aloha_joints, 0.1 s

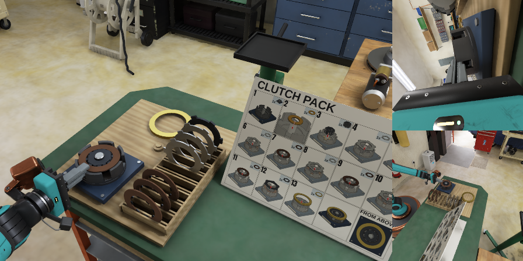R joints -46 -13 133 -113 49 37, 570 301 976, 100 3 -7, -7 0 -100, 2. Base. Camera 239 -284 1629, 62 44 -65, 57 -82 -1
[-0.798, -0.226, 2.321, -1.978, 0.850, 0.648, 0.02, 0.000, 0.000, 0.000]

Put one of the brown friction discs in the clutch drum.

[-0.796, -0.226, 2.319, -1.929, 0.821, 0.613, 0.00, 0.000, 0.000, 0.000]
